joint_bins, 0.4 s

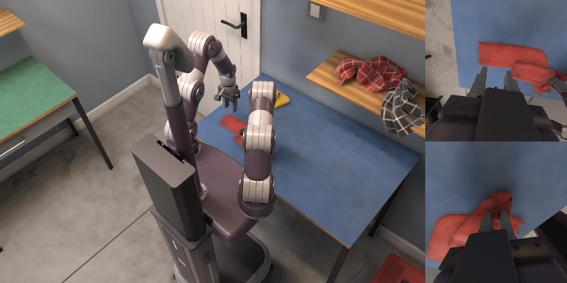R joints -36 35 28 98 0 20 78, 361 32 785, 0 0 -100, -67 -74 0, 20. L joints 14 35 -4 121 1 28 -15, 412 276 880, 0 -1 -100, 0 -100 1, 40. Torso joints 655. Base. Camera -427 -601 2066, 41 51 -76, 71 -70 -9

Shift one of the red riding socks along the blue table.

127 131 127 124 126 130 131 18 128 128 128 128 128 128 128 109 128 128 128 128
